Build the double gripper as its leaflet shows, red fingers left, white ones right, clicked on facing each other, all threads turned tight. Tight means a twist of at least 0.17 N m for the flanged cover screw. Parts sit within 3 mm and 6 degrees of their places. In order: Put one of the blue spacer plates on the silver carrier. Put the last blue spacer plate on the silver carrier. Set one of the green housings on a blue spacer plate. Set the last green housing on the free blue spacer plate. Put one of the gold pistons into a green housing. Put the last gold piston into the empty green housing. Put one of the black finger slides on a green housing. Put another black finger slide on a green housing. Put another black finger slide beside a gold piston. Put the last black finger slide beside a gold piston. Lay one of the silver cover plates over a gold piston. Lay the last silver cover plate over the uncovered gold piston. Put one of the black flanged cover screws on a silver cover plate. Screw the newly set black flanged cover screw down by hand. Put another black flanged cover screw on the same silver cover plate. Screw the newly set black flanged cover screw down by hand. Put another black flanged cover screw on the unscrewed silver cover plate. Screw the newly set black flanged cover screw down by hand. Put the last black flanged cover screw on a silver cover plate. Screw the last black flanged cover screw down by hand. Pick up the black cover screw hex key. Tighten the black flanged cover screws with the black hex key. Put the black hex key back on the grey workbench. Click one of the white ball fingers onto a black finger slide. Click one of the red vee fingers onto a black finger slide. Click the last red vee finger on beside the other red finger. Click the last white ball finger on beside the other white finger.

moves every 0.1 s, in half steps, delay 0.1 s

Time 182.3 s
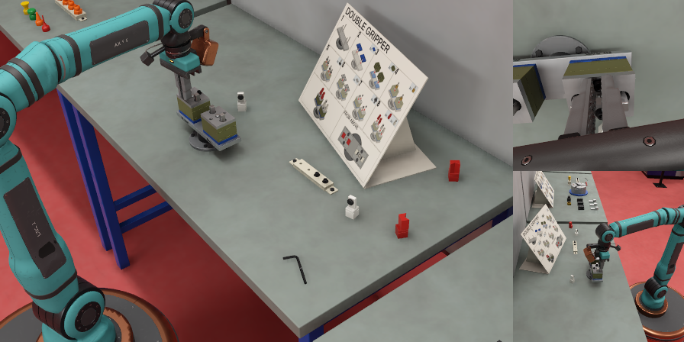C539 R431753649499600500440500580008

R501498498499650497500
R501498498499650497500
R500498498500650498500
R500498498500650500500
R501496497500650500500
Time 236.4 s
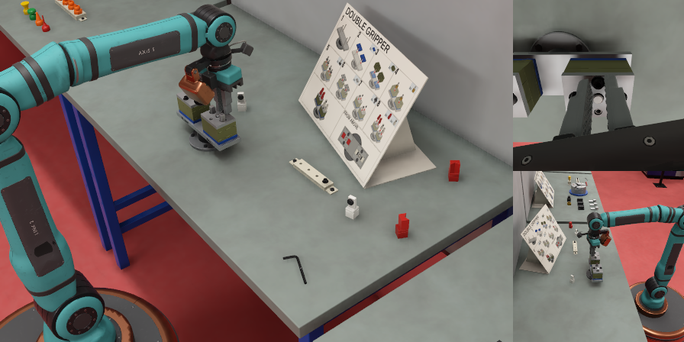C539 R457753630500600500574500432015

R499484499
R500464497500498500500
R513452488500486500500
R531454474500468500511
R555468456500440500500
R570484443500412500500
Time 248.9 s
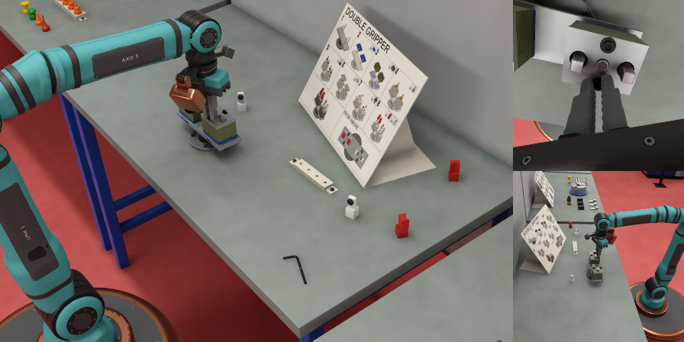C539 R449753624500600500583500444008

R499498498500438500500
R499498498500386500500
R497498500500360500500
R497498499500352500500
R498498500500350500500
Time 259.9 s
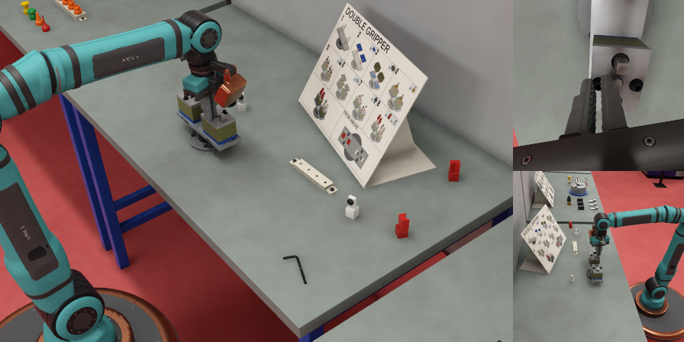C539 R449753624500600500570500571008

R498498499500650500500
R499498497500650500500
R498498498500650500500
R498498498500646500500
R499498498500608500500
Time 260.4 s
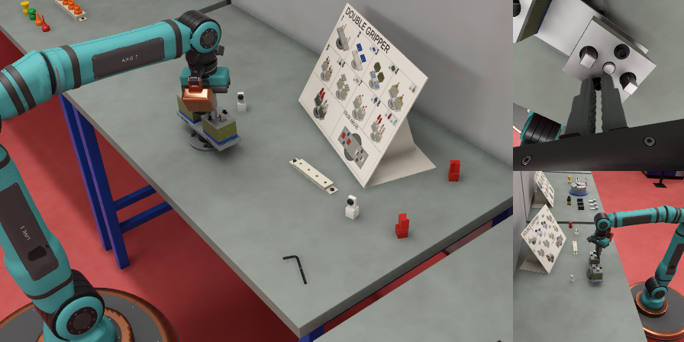C539 R449753624500600500597500474008

R499498498501558502510
R499498498501482502507
R499498498500418500500
R499498498500374500500
R497496499500356500500
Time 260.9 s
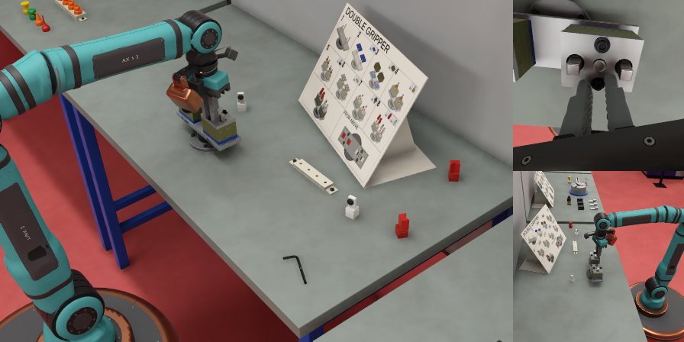C539 R449753624500600500584500446015

R497496499500352500500
R498498498500350500500
R498498498500350498500
R498498500500350498500
R498498499501350498500
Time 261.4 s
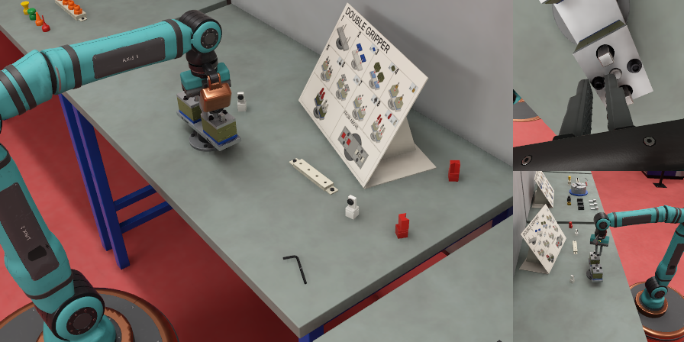C539 R449753624500600500590500544015

R498498499500350500500
R499498498500350500500
R499498498500350500500
R499498498500350500500
R498498498500350500500
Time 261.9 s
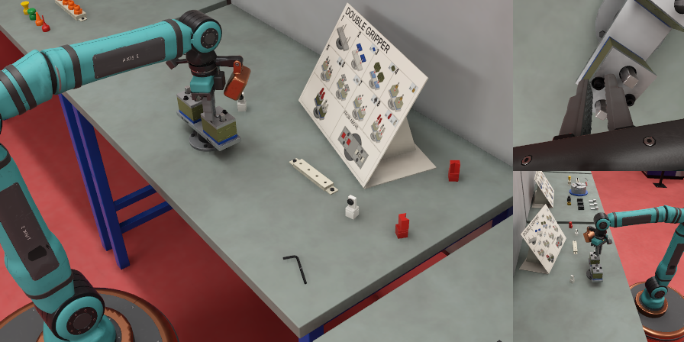C539 R449753624500600500507500600015

R498498500500350500500
R498498499500350500500
R498498499501350498500
R499498499501350499500
R499498498501350502500
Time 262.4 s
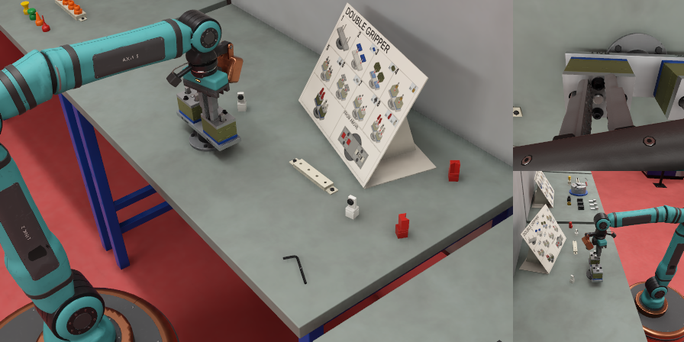C539 R449753624500600499417500556015

R499498498501350502500
R500498500500350502500
R498498500500348500500
R498498500500348500500
R498498499500350500500
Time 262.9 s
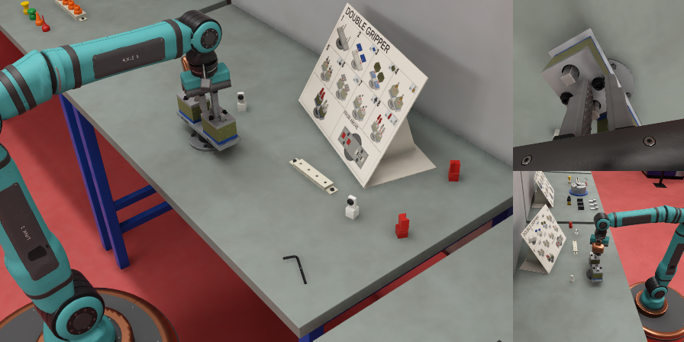C539 R449753624500600500410500456015

R498498499500352500500
R499498498500384500500
R499498498500428500500
hold
hold
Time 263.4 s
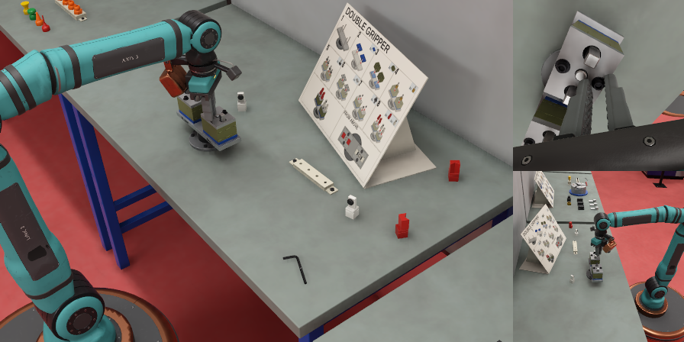C539 R449753624500600500479500402015

hold
hold
R498498498500546500485
R498498498500594500500
R498498498500634500500
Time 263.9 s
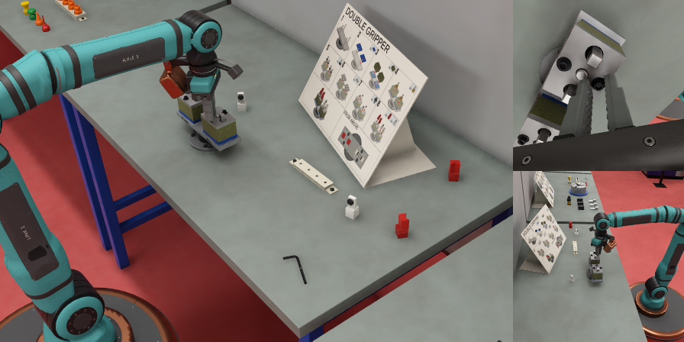C539 R449753624500600500479500402009

R497498499500646500500
R499498498500648500500
R499498499500650500500
R498498499500650500500
R498498499501650498500
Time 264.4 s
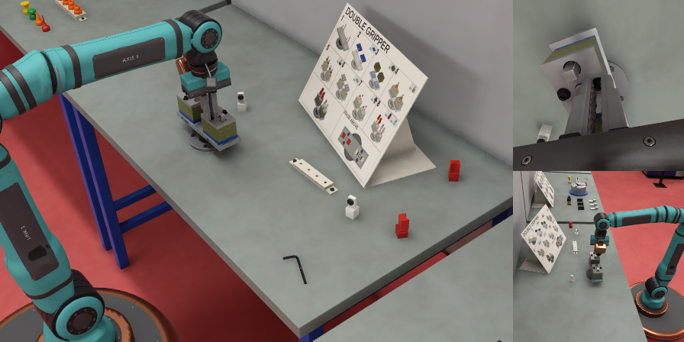C539 R449753624500600500408500462008

R498498500500650498500
R498498500500650498500
R500498498500650500500
R499498498500650500500
R499498498500650500500
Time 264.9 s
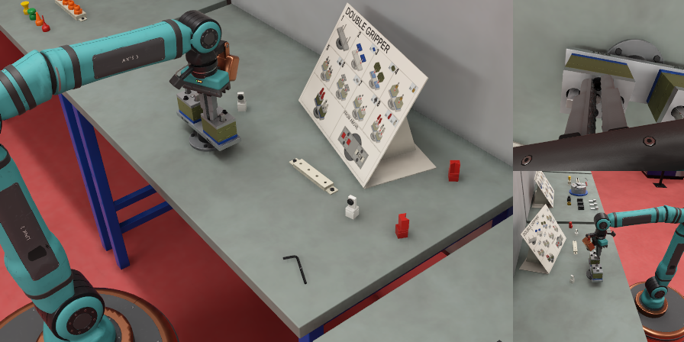C539 R449753624500600500421500561008

R498498499500652500500
R498498499500650500500
R501498498500650500500
R500498498498650500500
R500496498498650500500
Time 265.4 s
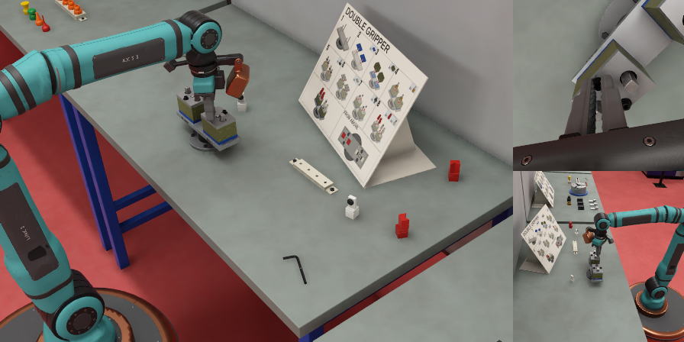C539 R449753624500600501513499599008

R499496498498650501500
R499496498499650498500
R499496499499650499500
R499496497500650500500
R499496497500650500500
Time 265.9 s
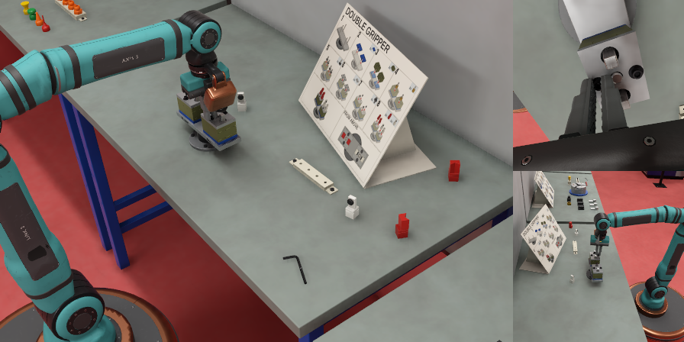C539 R449753624500600500592500538008

R498496498500650500500
R498496498500648500500
R500496498500614500500
R499496498500568500510
R499496498500528500507
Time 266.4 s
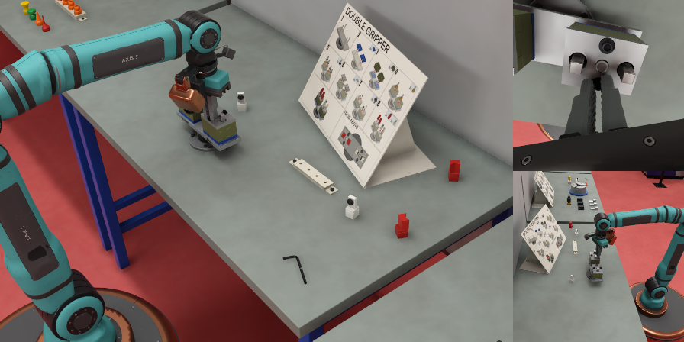C539 R449754624501600500581500442008

R499498498500504500500
R499498499500464500500
R499498499500420500500
R499498498500382500500
R497498499500364500500
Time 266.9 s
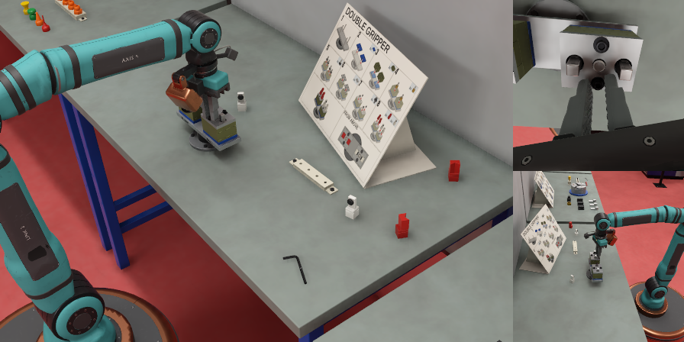C539 R449753624500600500583500445015

R497498499500360500500
R498498498500358500500
R498498498500358500500
R498498500500358500500
R498498499500358500500
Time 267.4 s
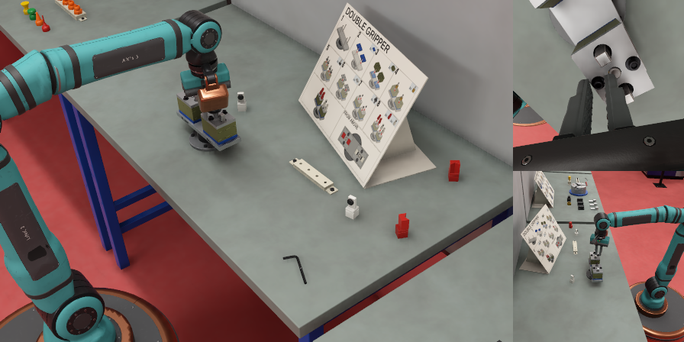C539 R449753624500600500593500536015

R498498499500358500500
R499498499501356499500
R499498498502356499500
R499498498502356499500
R500498498500358498500
